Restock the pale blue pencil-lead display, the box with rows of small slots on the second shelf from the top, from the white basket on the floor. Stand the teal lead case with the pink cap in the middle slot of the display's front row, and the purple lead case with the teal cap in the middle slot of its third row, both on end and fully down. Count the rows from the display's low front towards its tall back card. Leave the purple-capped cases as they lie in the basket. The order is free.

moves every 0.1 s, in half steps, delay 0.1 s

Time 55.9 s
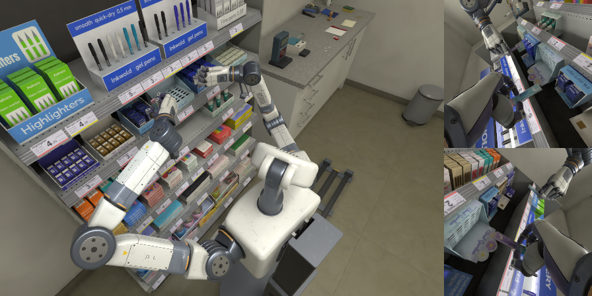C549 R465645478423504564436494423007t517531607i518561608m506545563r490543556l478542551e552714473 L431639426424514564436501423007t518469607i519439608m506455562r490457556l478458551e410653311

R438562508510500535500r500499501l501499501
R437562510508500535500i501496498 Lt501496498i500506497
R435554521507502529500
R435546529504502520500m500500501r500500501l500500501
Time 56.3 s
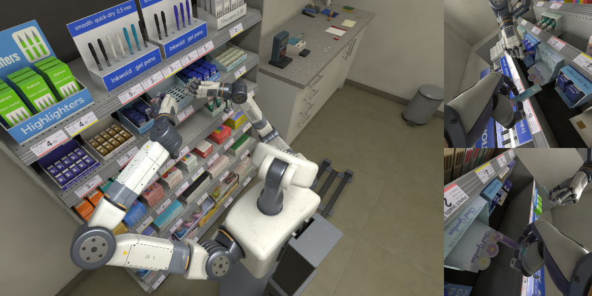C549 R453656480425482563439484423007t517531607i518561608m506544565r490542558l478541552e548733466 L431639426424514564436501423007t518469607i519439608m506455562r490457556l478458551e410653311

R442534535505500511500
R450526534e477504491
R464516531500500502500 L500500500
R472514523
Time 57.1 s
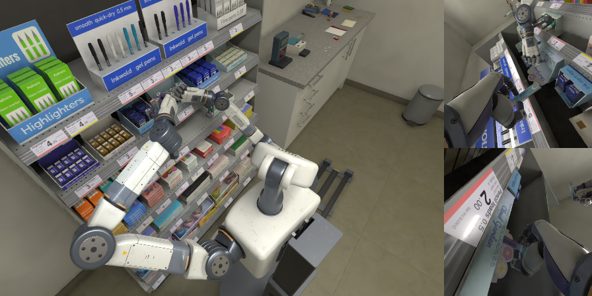C549 R437665490427473563440480422007t517531607i519561608m506544566r490542559l478541553e541739462 L431639426424514564436501423007t519469607i518439608m506455562r490457556l478458551e410653311

hold
Lt498496498
hold
hold
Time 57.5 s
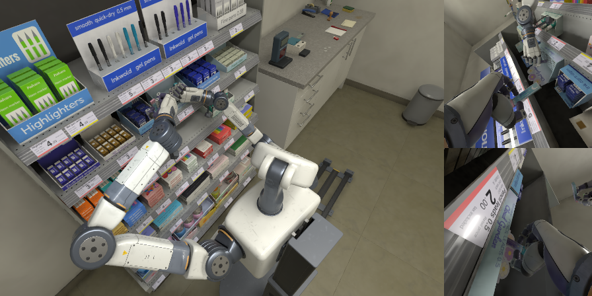C549 R436666491427474563440480422007t517531607i519561608m506544566r490542559l478541553e541738462 L431639426424514564436501423007t519469607i518439608m506455562r490457556l478458551e410653311

R500498500500500502500
R500498500499498504500
R500502500497498507500
R502504500
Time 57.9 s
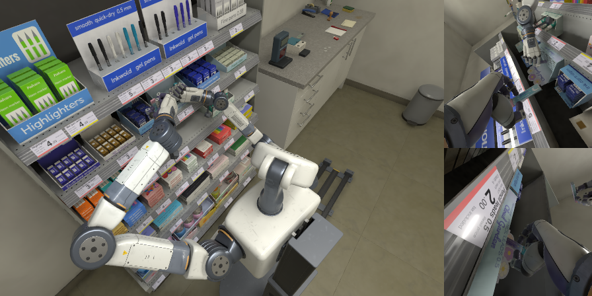C549 R436666491427473563441479422007t517531607i519561608m506544566r490542559l478541553e541739462 L431639426424514564436501423007t518469607i518439608m506455562r490457556l478458551e410653311

R504506499
R506504501
R506504501
R506504499
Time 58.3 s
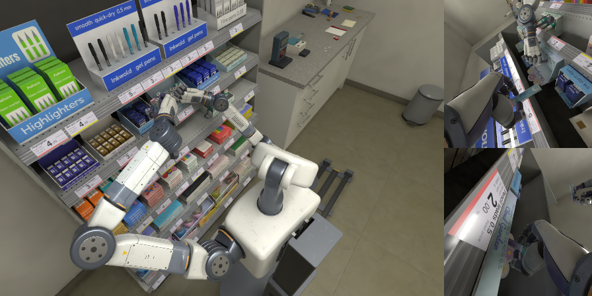C549 R437667490427472563442477422007t517531607i519561608m506544566r490542559l478541553e541740461 L431639426424514564436501423007t518469607i518439608m506455562r490457556l478458551e410653311

R506502499
R506502501
R507502505
R505502505
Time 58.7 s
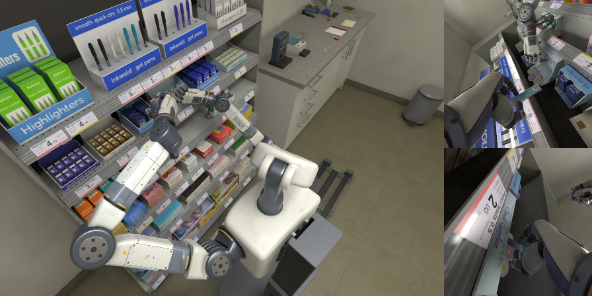C549 R438667490427472563442477422007t517531607i519561608m506544566r490542559l478541553e542741461 L431639426424514564436501423007t518469607i518439608m506455562r490457556l478458551e410653311

R503502505500500498500
R499504504499500496500
R495504503498502492500
R490504502498502490500
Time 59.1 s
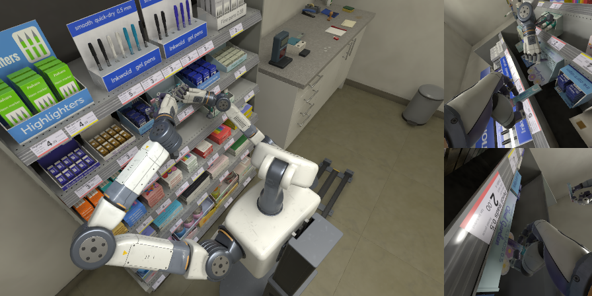C549 R439667491427473563441478422007t517531607i519561608m506544566r490542559l478541553e543740461 L431639426424514564436501423007t518469607i518439608m506455562r490457556l478458551e410653311

R490502502499502486500
R492502502499502488500
hold
hold
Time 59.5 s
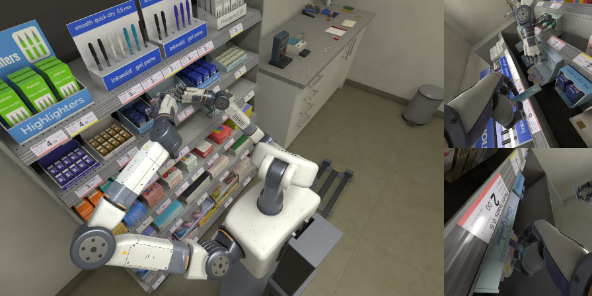C549 R437668492426479564439482423007t517531607i519561608m506544566r490542559l478541553e543737463 L431639426424514564436501423007t518469607i518439608m506455562r490457556l478458551e410653311

hold
R498500498501500496500
R493500497502500489500
R489500498503500485500
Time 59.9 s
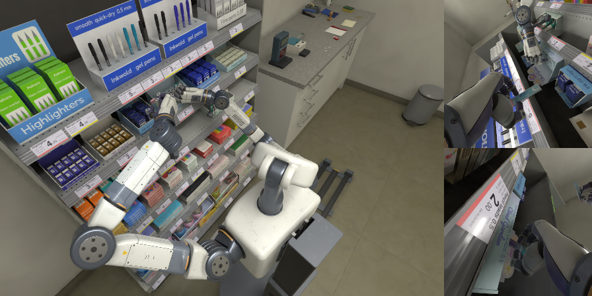C549 R436669492426481564438483423007t517531607i519561608m506544566r490542559l478541553e542737463 L431639426424514564436501423007t518469607i518439608m506455562r490457556l478458551e410653311

R490502500502500481500
R490502502500500482500
R490504502496500480500
R492504502494500481500
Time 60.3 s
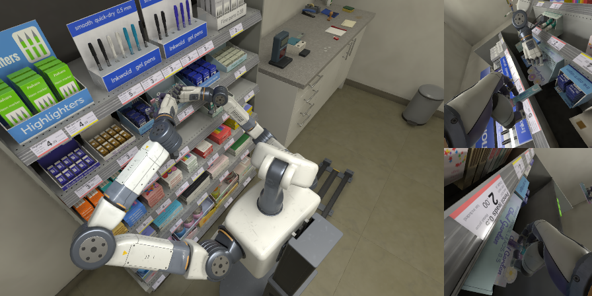C549 R434669492424489564436491423007t517531607i519561608m506544566r490542559l478541553e542732465 L431639426424514564436501423007t518469607i518439608m506455562r490457556l478458551e410653311

R493504504494500481500
R493506504494500481500
R493504504494498483500
R494506501497498486500
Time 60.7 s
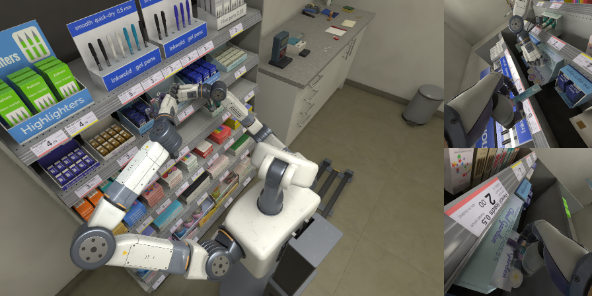C549 R433671492423502564436496424007t517531607i519561608m506544566r490542559l478541553e540726467 L431639426424514564436501423007t518469607i518439608m506455562r490457556l478458551e410653311

R494506501498500490500
R496506501499500494500
R498506500
R500508500
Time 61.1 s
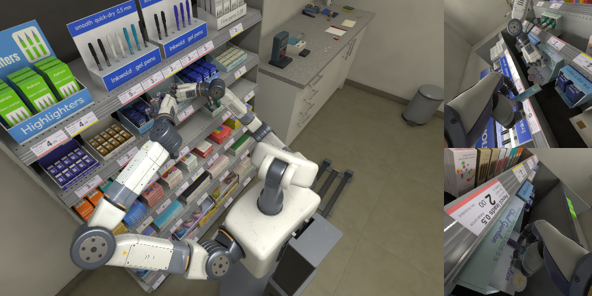C549 R432672492423508564436499423007t517531607i519561608m506544566r490542559l478541553e539723467 L431639426424514564436501423007t518469607i518439608m506455562r490457556l478458551e410653311

R500508500
R500508500
R500508500502500498500
hold
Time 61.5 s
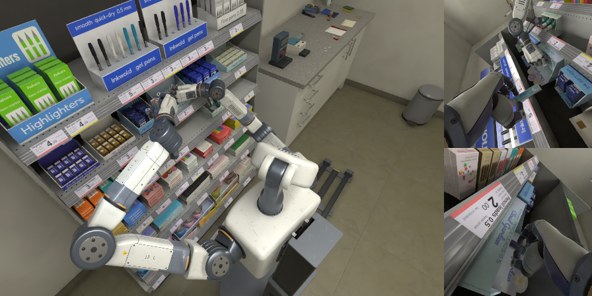C549 R432673492423507564436499423007t517531607i518561608m506544566r490542559l478541553e539724467 L431639426424514564436501423007t518469607i518439608m506455562r490457556l478458551e410653311

R498500502500500500500
hold
hold
hold
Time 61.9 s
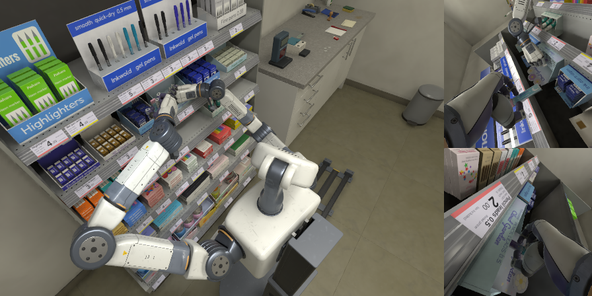C549 R432673492423507564436500423007t516531607i518561608m506544566r490542559l478541553e539724467 L431639426424514564436501423007t518469607i518439608m506455562r490457556l478458551e410653311

hold
R500500500
L500500500
R500496502
R500494502
R500492500
R500492498
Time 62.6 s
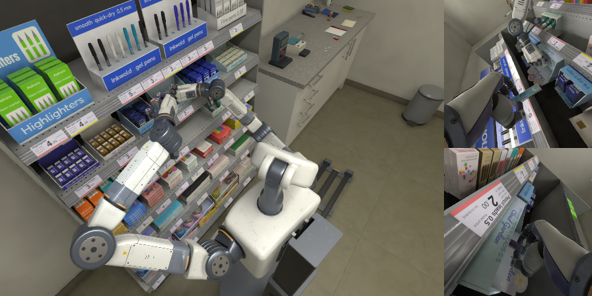C549 R432673493423508564436500423007t517531607i519561608m506544566r490542559l478541553e539723467 L431639426424514564436501423007t518469607i518439608m506455562r490457556l478458551e410653311

R500494500
R500496500
hold
Rt501501499i500496499
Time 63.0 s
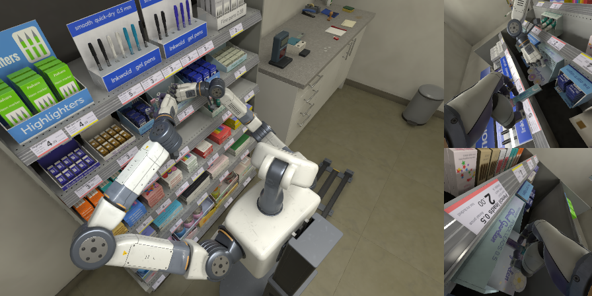C549 R432671492423508564436500423007t517531607i519561608m506544566r490542559l478541553e539722467 L431639426424514564436501423007t518469607i518439608m506455562r490457556l478458551e410653311

hold
hold
R500502500498500500500
R500504502494502499500
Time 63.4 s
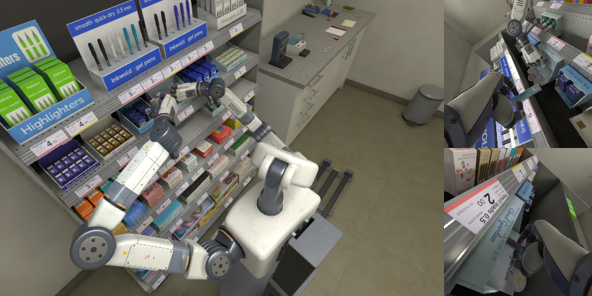C549 R432671492423507564436500423007t518531607i518561608m506544566r490542559l478541553e539722468 L431639426424514564436501423007t518469607i518439608m506455562r490457556l478458551e410653311

R501506504491504498500
hold
R500506500
R500506500
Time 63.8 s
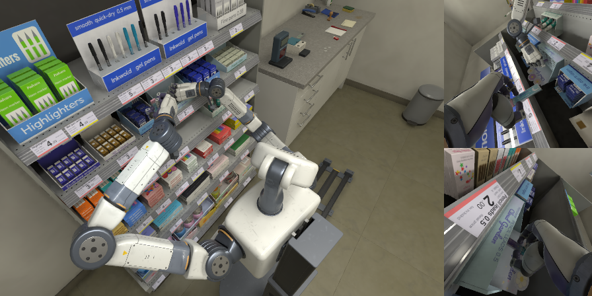C549 R432672493424511565435497424007t518531607i518561608m506544566r490542559l478541553e539722467 L431639426424514564436501423007t518469607i518439608m506455562r490457556l478458551e410653311

R500508500
R500508500502500500500
R500508498
hold
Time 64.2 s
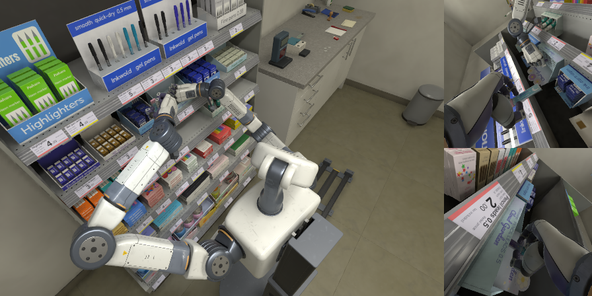C549 R432673493424510565435497424007t518531607i518561608m506544566r490542559l478541553e539723467 L431639426424514564436501423007t518469607i518439608m506455562r490457556l478458551e410653311

R498500502
hold
hold
hold
